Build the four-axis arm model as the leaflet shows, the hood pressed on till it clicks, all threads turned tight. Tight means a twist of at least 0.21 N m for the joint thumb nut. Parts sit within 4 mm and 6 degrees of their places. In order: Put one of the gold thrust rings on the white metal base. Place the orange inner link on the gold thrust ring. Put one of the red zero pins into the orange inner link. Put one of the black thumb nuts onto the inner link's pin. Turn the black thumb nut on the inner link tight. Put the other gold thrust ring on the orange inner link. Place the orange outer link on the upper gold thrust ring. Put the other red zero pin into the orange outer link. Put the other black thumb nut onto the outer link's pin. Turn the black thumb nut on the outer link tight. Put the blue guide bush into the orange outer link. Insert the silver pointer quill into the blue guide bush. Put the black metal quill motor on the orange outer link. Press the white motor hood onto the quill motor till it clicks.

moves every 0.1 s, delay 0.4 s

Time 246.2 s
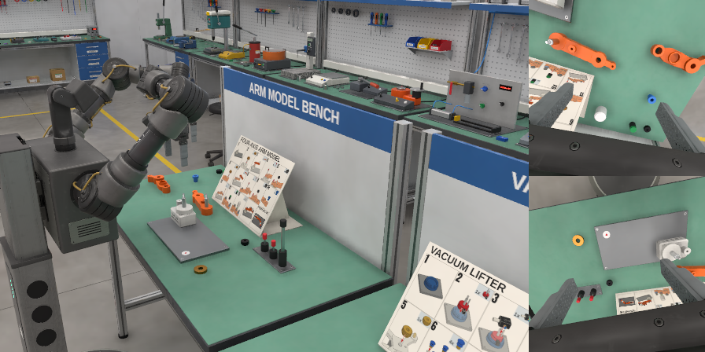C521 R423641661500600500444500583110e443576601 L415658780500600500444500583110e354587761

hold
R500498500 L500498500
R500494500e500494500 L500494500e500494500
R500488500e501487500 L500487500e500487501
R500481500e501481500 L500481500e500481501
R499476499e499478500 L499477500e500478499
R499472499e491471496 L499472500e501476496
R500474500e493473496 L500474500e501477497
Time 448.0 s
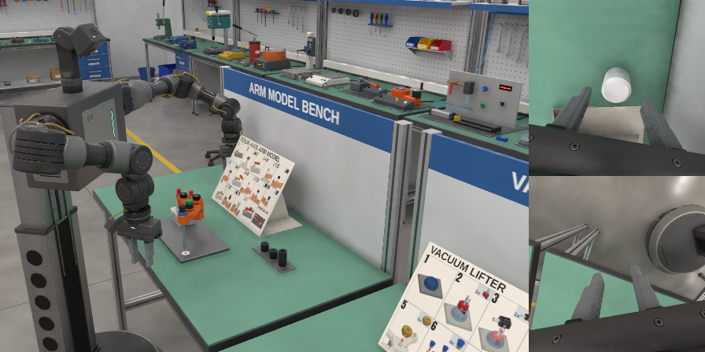C521 R414678561500600500408500540036e376585521 L460708807502600490597500524066e405607815

L500515499
L499523499
L499526499
L499523500
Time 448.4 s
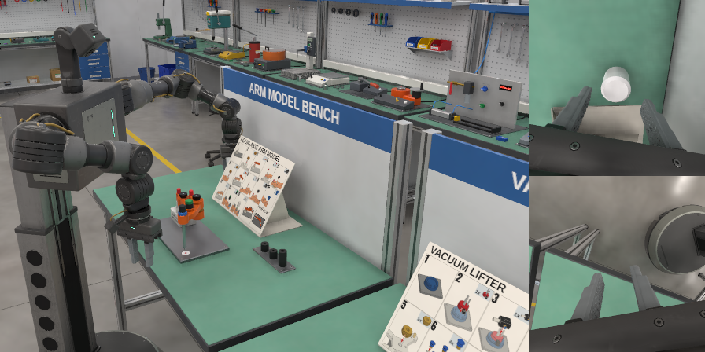C521 R414678561500600500408500540036e376585521 L460708806503600490597500524066e406607815

L499516500
L500507500
hold
L500500500
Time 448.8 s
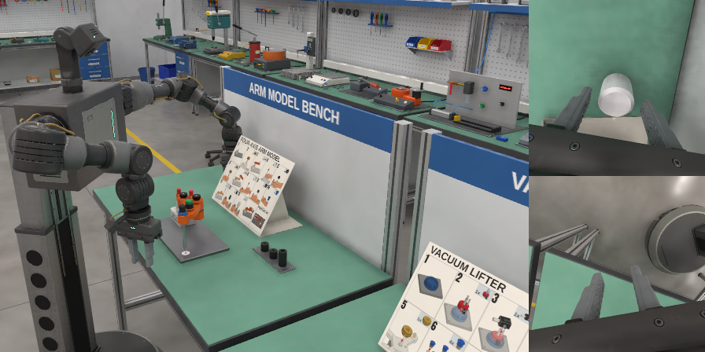C521 R414679561500600500408500540036e376585521 L460718806502600491597500524066e408610813

L500500500500500500460
L500500500500500500460
L500500500500500500460
L499500500500500500460
L499500500500500500460
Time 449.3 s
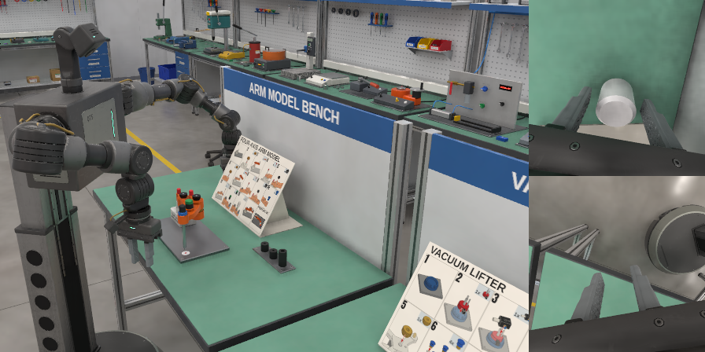C521 R414679561500600500408500540036e376585521 L460721806502600491597500524066e410612812

L500500500500500500490
L500500500500500500490
L500500500500500500490
hold
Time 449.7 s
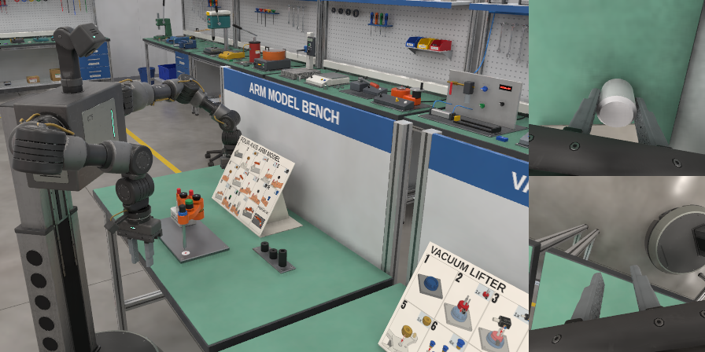C521 R414679561500600500408500540036e376585521 L460721806502600490597500525044e410612812

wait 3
L500491500
L500481500
L500468500
L499459499
L498450499
L495449498500501500500
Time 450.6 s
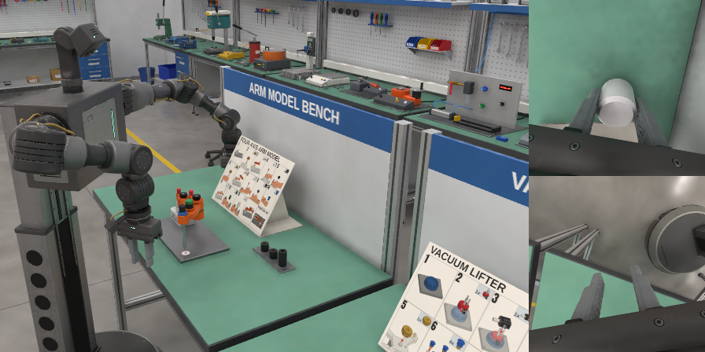C521 R414679561500600500408500540036e376585521 L460718806503600491597500525044e409612813

L480460492
L463473483500502501500
L456486472500502501500
L458492464499502501500
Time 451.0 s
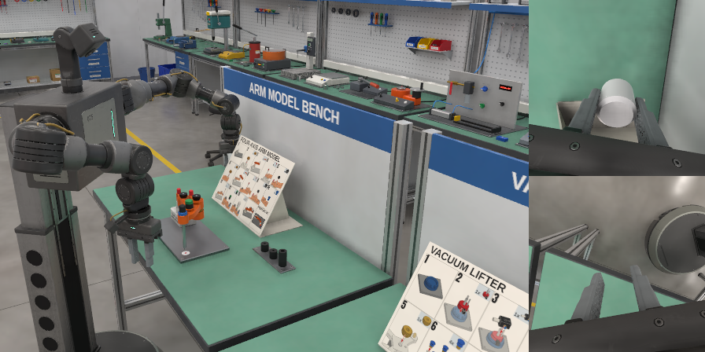C521 R414679561500600500408500540036e376585521 L460700806503599490597499525044e403607817

L464493457499502501500
L470492452499502501500
L478490448500502501500
L487488446499502501500
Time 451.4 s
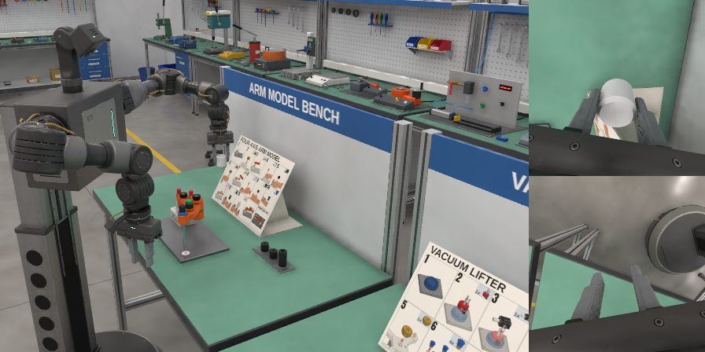C521 R414678561500600500408500540036e376585521 L448691799503600491597499522044e390606822

L493487444499502501500
L496486444499502501500e542483483
L498485444
L499485443499502500500
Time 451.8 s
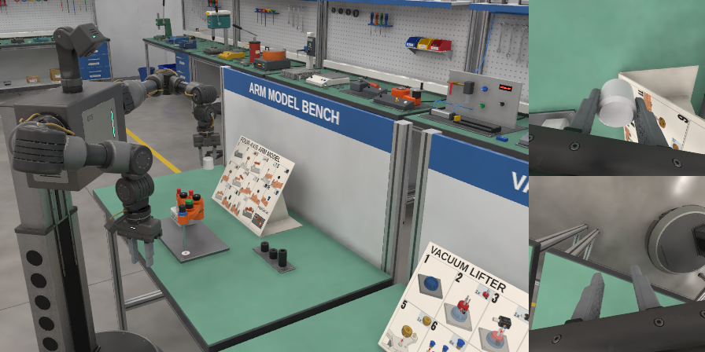C521 R414678561500600500408500540036e376585521 L435686778503600491598499519044e387607823

L497486443e552473464
L497485444500502501500e552468459
L498484444500502501500e550465451
L498486443499502501500e544452439
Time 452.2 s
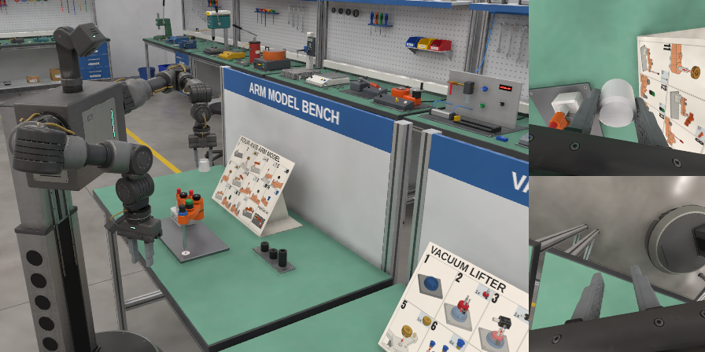C521 R414678561500600500408500540036e376585521 L433680755502600491598499517044e404600816

L498485444499502501500e536446434
L498484446500502500500e530461438
L498485446499502500500e524477441
L498486445499502500500
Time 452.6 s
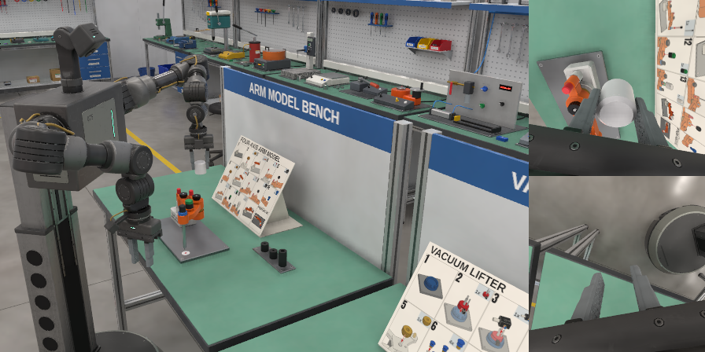C521 R414679561500600500408500540036e376585521 L433674732502600490599500514044e425588799

L499486445
L498485444500502500500
L498485445500502500500
L498485445499502500500e502485448
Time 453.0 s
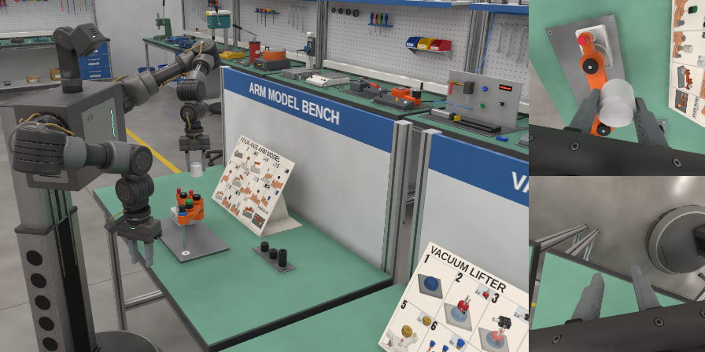C521 R414679561500600500408500540036e376585521 L432668709502600490599499512044e439571772

L498488445499502500500e500488449
L499494448e500495450
L499510462e504509461
L500525478e508519473
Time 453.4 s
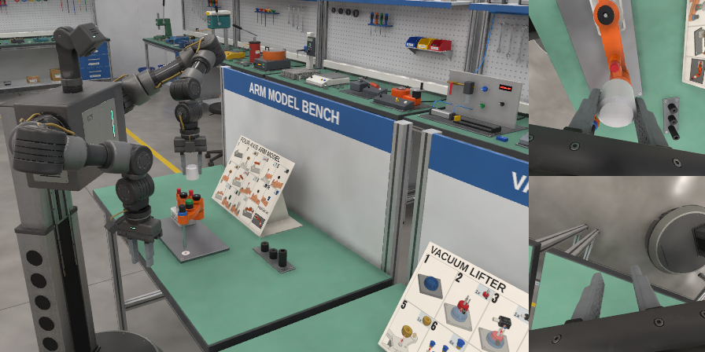C521 R414679561500600500408500540036e376585521 L432663689501600491600499510044e444564747

L500527492
L500520499
L500510501
hold
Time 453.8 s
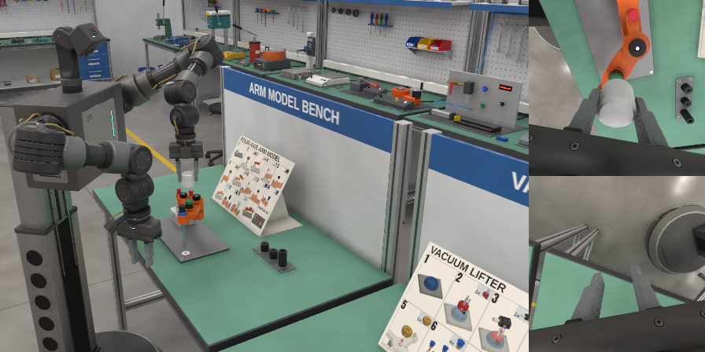C521 R414679561500600500408500540036e376585521 L431663667501600491600500508044e445563727

hold
hold
hold
L500506501
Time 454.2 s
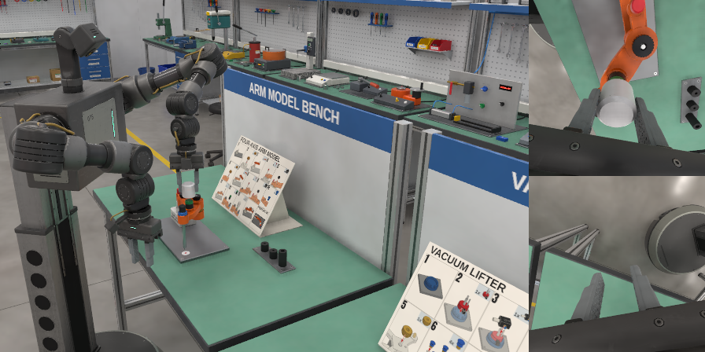C521 R414678561500600500408500540036e376585521 L431670666501599490600500508044e447569723

L499512501
L499514500
L500512500
L500512500
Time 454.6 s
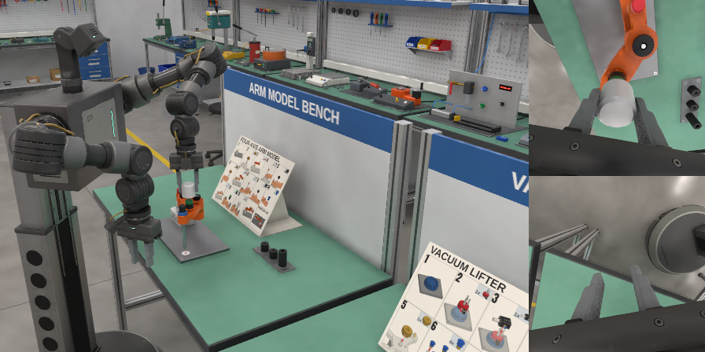C521 R414679561500600500408500540036e376585521 L431670666501599490600499508044e447569723

L500514500
L499515500
L500513500
L500511500
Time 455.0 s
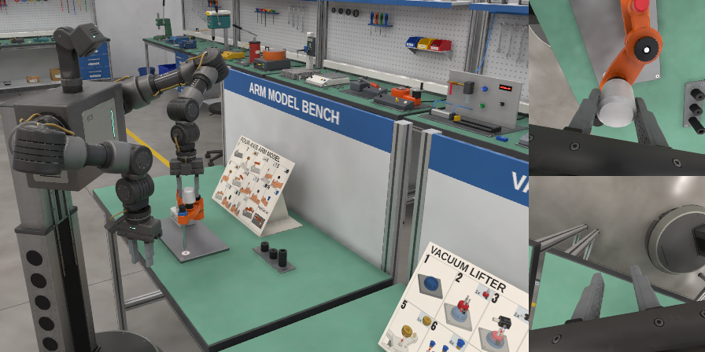C521 R414679561500600500408500540036e376585521 L431676666501600490600500508044e449574721

L500508500
L499505500
hold
hold
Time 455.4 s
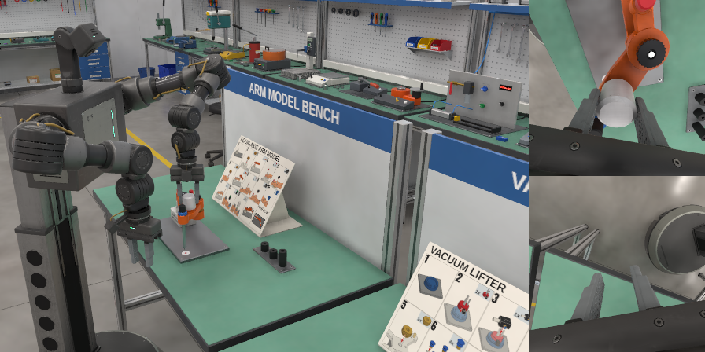C521 R414679561500600500408500540036e376585521 L431681666501600490600500508044e451579720

hold
L500503501
L500506501e500502498
L500508500
L500510500
L500510500
hold
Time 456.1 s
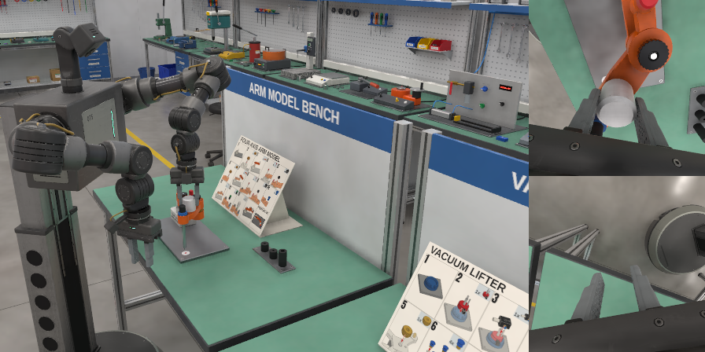C521 R414679561500600500408500540036e376585521 L431683666501599490600499508044e451581720

hold
L500507501
L500503501
L500500501
L500498501
L500497500
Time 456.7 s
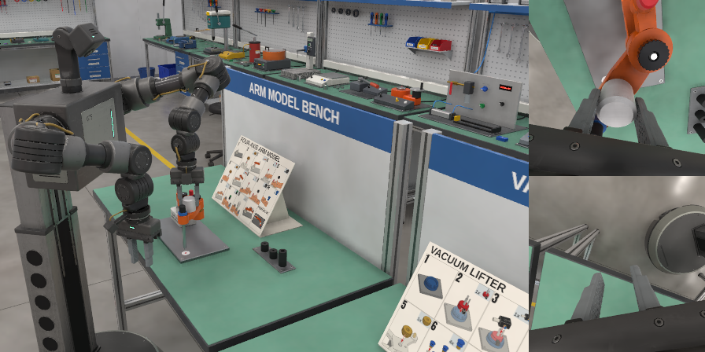C521 R414678561500600500408500540036e376585521 L431683666502599490600499508044e451580719

L500496500
hold
hold
L500498500
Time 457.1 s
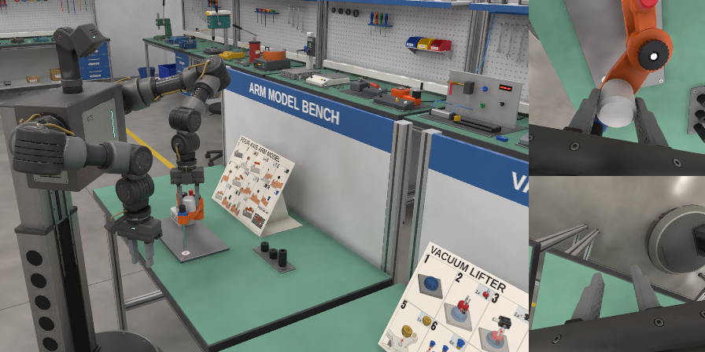C521 R414679561500600500408500540036e376585521 L431683666501599490600500508044e451580719

L500499500500500500514
L500500500
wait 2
L499499501
L499493501501500501500
L500486501
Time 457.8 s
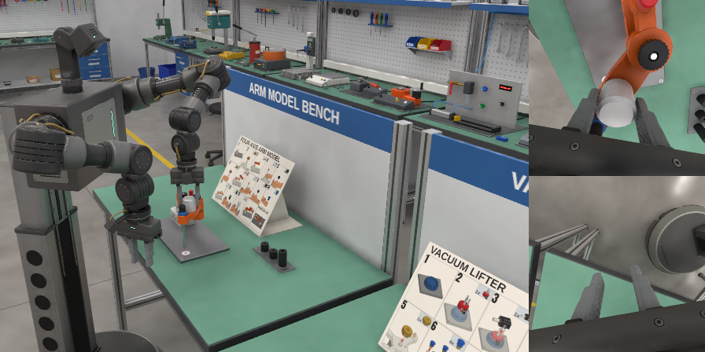C521 R414678561500600500408500540036e376585521 L431683666501599490600499508053e451580720

L500476501502500500500
L499468501503501500500
L499460501505501500500e486464499
L500457501505500501500e483462500
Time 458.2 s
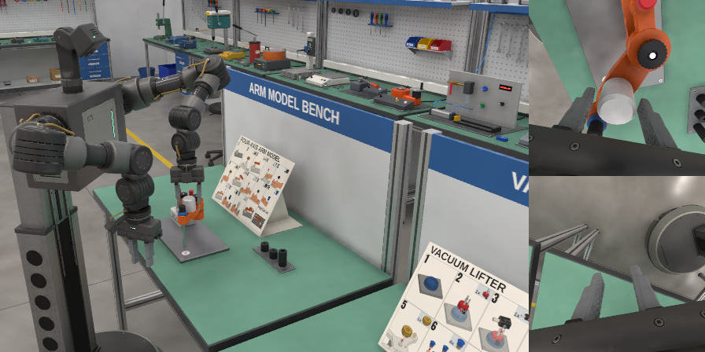C521 R414679561500600500408500540036e376585521 L431681666501600491600500508058e451579720

L500460501504500501500
L500467501503500500500
L500477501503500500500
L500485501
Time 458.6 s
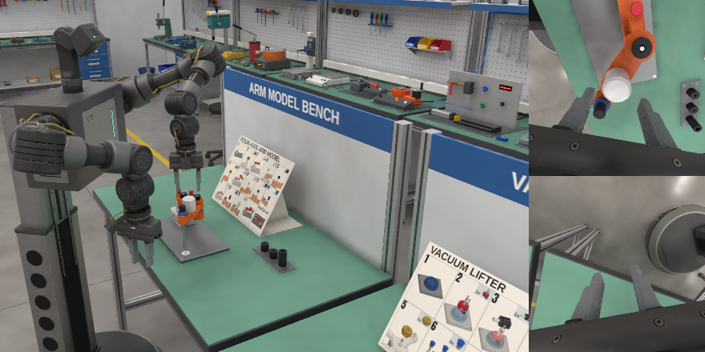C521 R414678561500600500408500540036e376585521 L431667666501600495600500507058e447568720

L500492500
hold
hold
hold
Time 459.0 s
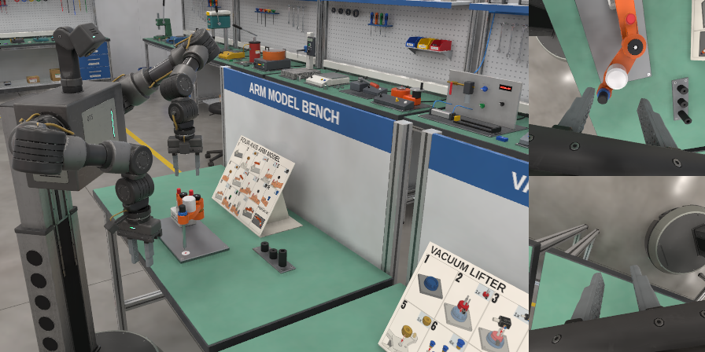C521 R414679561500600500408500540036e376585521 L431655667500600500600500507058e441557721

hold
hold
hold
hold
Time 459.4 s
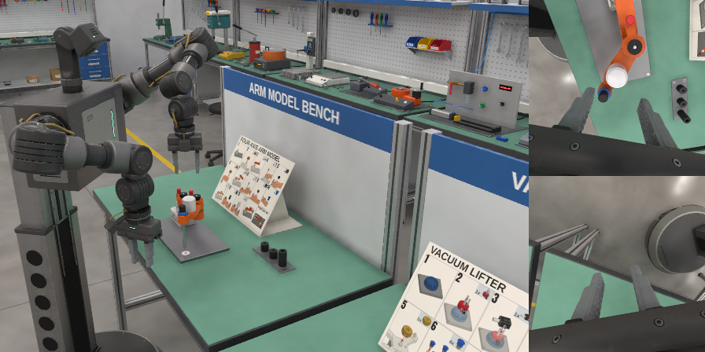C521 R414679561500600500408500540036e376585521 L431653667500600500600500507058e440556722

hold
hold
hold
hold
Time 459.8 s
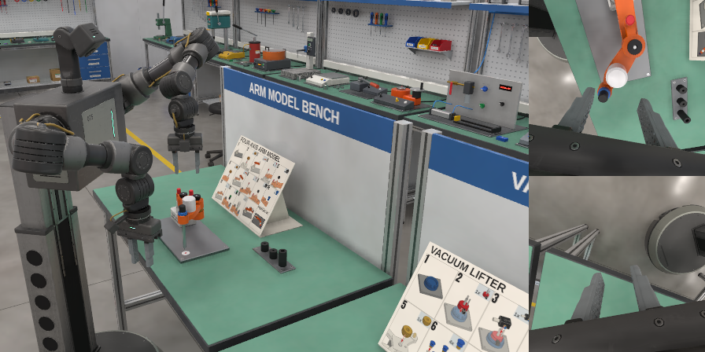C521 R414679561500600500408500540036e376585521 L431653667500600500600500507058e440556722

hold
hold
hold
hold
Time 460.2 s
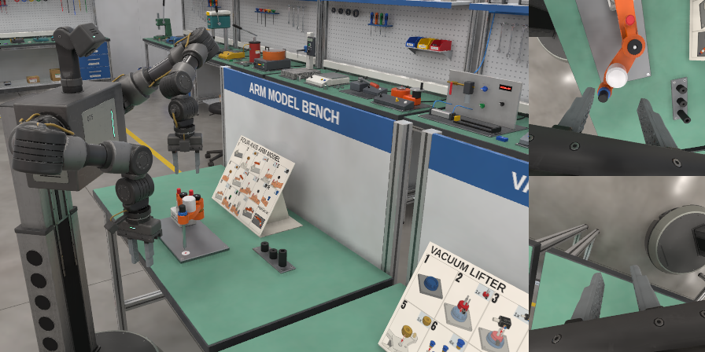C521 R414679561500600500408500540036e376585521 L431653666500600500600500507058e440556722

done
